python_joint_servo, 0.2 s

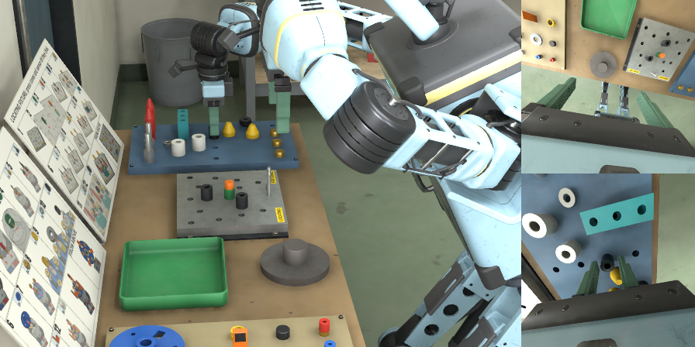R joints 115 61 -89 104 -90 91 -137, 496 -340 28, 0 0 -100, 0 -100 0, 34. L joints 143 37 -78 105 -59 110 -104, 401 163 281, 0 0 -100, 0 -100 0, 110. Torso joints 416. Base. Camera 541 1476 855, -7 -88 -46, -100 9 0
right.servo_j([2.012, 1.059, -1.546, 1.808, -1.571, 1.586, -2.397])
right.gripper.move(0.034)
left.servo_j([2.503, 0.654, -1.359, 1.841, -1.034, 1.925, -1.812])
left.gripper.move(0.110)
torso.move(0.416)
base.move(0.000, 0.000, 0.000)

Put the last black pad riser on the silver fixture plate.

right.servo_j([1.996, 1.059, -1.551, 1.808, -1.582, 1.570, -2.397])
